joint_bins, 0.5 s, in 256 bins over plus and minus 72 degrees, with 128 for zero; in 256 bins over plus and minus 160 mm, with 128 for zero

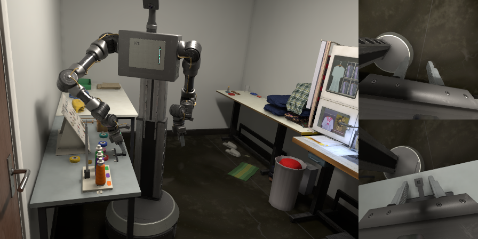R joints 60 20 -125 99 -29 -16 -141, 290 -71 35, -19 38 -91, 89 45 0, 52. L joints -28 -2 5 127 -41 -108 -31, 198 262 95, -9 19 -98, 91 41 0, 46. Torso joints 925. Base. Camera 1741 417 750, -94 -11 -31, -15 99 9

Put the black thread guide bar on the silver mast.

125 127 128 123 130 130 125 98 128 128 128 128 128 128 128 106 128 128 128 128
